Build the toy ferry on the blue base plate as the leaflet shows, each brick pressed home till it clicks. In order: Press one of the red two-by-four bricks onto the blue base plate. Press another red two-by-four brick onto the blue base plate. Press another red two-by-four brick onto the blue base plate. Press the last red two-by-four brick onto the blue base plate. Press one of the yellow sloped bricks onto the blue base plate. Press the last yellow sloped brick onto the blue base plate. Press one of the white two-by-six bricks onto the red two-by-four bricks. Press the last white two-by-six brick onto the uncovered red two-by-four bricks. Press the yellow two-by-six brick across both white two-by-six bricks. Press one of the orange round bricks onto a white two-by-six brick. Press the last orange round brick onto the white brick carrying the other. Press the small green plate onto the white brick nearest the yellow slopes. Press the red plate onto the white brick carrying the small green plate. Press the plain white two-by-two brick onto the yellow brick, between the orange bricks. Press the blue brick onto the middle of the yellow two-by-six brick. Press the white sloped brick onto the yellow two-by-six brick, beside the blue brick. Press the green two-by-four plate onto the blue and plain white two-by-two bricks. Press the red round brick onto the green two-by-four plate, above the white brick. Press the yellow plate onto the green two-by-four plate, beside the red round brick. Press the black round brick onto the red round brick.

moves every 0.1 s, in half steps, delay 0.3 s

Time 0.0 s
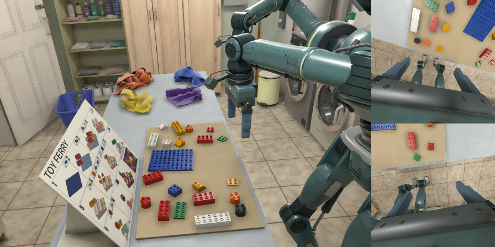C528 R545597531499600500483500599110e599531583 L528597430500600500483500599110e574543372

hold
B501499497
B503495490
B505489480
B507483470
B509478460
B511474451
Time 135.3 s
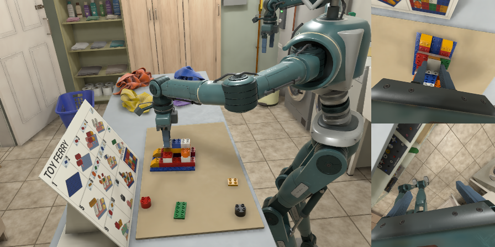C528 R597597635499600500551500586110e672532639 L474636475500600499502501600031e528570427

L503516500
L503504500
L503502500
hold
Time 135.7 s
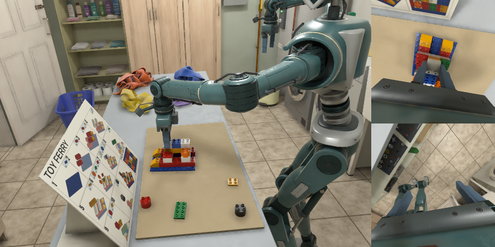C528 R598597635499600500551500586110e672532639 L474637475500600499502501600031e528570428

hold
hold
L501502501499500499514
hold
L501500501
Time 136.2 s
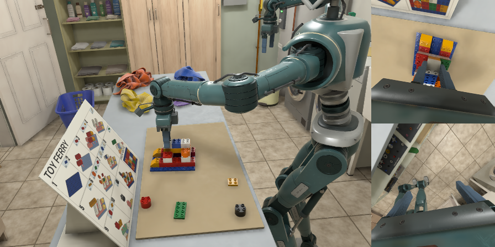C528 R597597635499600500551500586110e672532639 L474637475501600499502501600031e529570427

hold
L500494500
L500478497
L500460492
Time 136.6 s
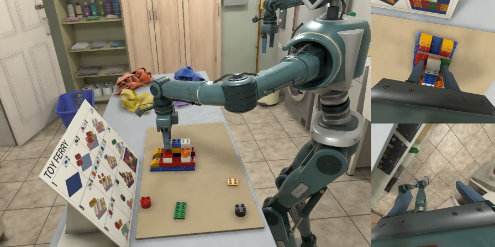C528 R597597635499600500551500586110e672532639 L474637475501600499502501600045e528570428

L504458475500488500500
L510472457500476500500
L509490447500468500500
L509502444500464500500
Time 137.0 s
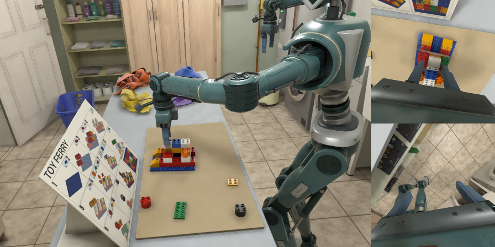C528 R597597635499600500551500586110e672532639 L474632474501600499501501600045e529569427

L510510445501462499500
L510514445500462500500
L509514444500462500500
L509514444500462500500
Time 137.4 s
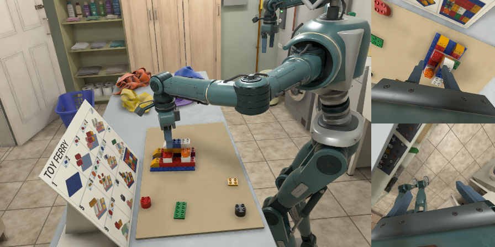C528 R597597635499600500551500586110e672532639 L476630463501600499477501597045e535569421

L509516447500462500500
L509516447500464500500
L509514444500464500500
L509514444500462500500
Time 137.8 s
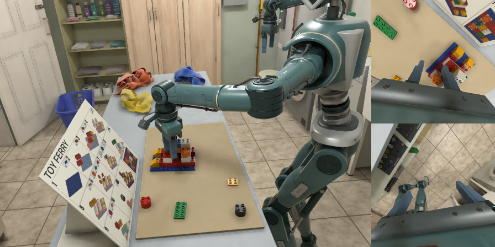C528 R597597635499600500551500586110e672532639 L479633452501600500451501587045e541569415

L509514447500462500500
L510514445500462500500
L510514445500462500500
L510516445500462500500
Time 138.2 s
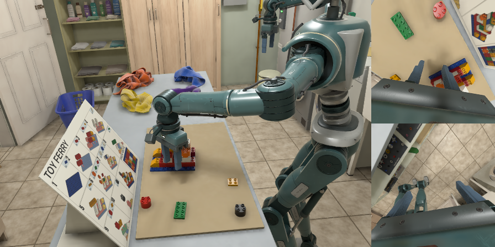C528 R597597635499600500551500586110e672532639 L481636440501600500429500571045e547568411

L509516447500464500500
Re500498500 L507516445500464500500e520504490
L509514447500464500500
L509516447499464501500
